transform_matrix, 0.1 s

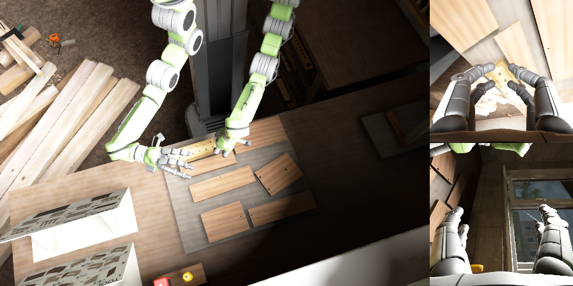R 517 -294 1121, 53 85 0, 0 0 100, 126, tips 18 -75 146, 18 74 147, -18 74 147, -18 -74 147. L 406 -140 926, -17 -19 -97, 85 -52 -5, 22, tips 18 19 147, 18 -19 147, -18 -19 147, -18 19 147. Base. Camera 901 -286 2208, -37 9 -92, 29 96 -2
right matrix: -0.849 0.003 0.529 0.517 0.529 -0.001 0.849 -0.294 0.003 1.000 0.000 1.121; gripper: 0.126; thumb: 0.018 -0.075 0.146; index: 0.018 0.074 0.147; middle: -0.018 0.074 0.147; ring: -0.018 -0.074 0.147
left matrix: 0.495 0.853 -0.167 0.406 0.833 -0.520 -0.186 -0.140 -0.245 -0.047 -0.968 0.926; gripper: 0.022; thumb: 0.018 0.019 0.147; index: 0.018 -0.019 0.147; middle: -0.018 -0.019 0.147; ring: -0.018 0.019 0.147
base: 0.000 0.000 0.000

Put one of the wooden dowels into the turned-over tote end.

right matrix: -0.849 0.002 0.529 0.517 0.529 -0.001 0.849 -0.294 0.003 1.000 0.000 1.121; index: 0.018 0.073 0.147; ring: -0.018 -0.073 0.147
left matrix: 0.595 0.773 -0.217 0.371 0.742 -0.633 -0.220 -0.162 -0.308 -0.031 -0.951 0.923; gripper: 0.021
